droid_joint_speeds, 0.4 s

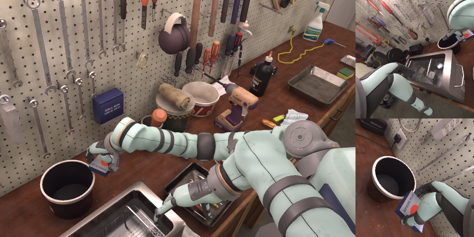R joints 44 35 -8 86 55 -124 84, 574 -367 1124, -5 -5 -100, 83 -56 -1, 55, tips 12 5 105, 18 73 105, 3 73 105. L joints 128 34 -87 101 -118 95 -114, 402 -62 1323, 0 0 -100, -100 0 0, 81, tips 13 10 103, 18 -89 104, 3 -89 105. Torso joints 397. Camera 529 229 1837, -21 -73 -65, -98 17 12

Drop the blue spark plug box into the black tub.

[0.68, -0.19, -0.35, -1.14, -0.38, 0.70, -0.35, 0.50, 0.000, 0.000, 0.000, 0.000, 0.000, 0.000, 0.000, 0.000, 0.000, 0.00, 0.00, 0.00, 0.00, 0.00, 0.00, 0.00, 0.00, 0.000, 0.000, 0.000, 0.000, 0.000, 0.000, 0.000, 0.000, 0.000, 0.000]
